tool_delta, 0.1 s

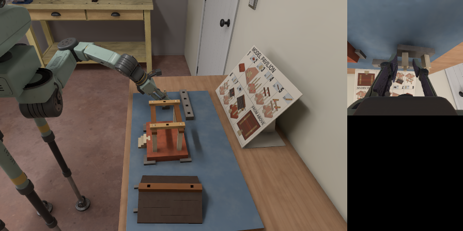R -24 601 830, 61 77 18, -28 0 96, 38. Base. Camera 670, 2 65 76, 100 -3 0

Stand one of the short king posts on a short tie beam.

R500500505500500500462 B500500500
